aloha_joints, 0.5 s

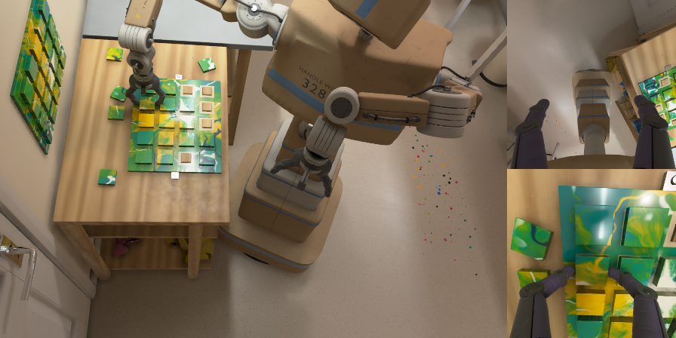R joints 63 101 -98 111 -55 -7 -18, 161 -560 26, 0 0 -100, -42 91 0, 49, tips 0 -34 146, 0 31 146. L joints 132 -12 -108 81 -70 43 -86, 346 -3 295, 0 0 -100, 0 -100 0, 126, tips 0 75 146, 0 -74 147. Torso joints 525. Base. Camera 892 -63 1328, -45 -6 -89, -38 92 14
[2.295, -0.207, -1.882, 1.409, -1.215, 0.757, -1.498, 1.00, 0.000, 0.075, 0.146, 0.000, -0.074, 0.147, 1.107, 1.769, -1.708, 1.938, -0.963, -0.122, -0.308, 0.39, 0.000, -0.034, 0.146, 0.000, 0.031, 0.146, 0.525, 0.000, 0.000, 0.000]

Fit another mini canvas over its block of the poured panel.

[2.296, -0.206, -1.882, 1.410, -1.215, 0.757, -1.498, 1.00, 0.000, 0.075, 0.146, 0.000, -0.074, 0.147, 1.124, 1.803, -1.646, 1.970, -1.044, -0.109, -0.289, 0.44, 0.000, -0.035, 0.146, 0.000, 0.037, 0.147, 0.525, 0.000, 0.000, 0.000]
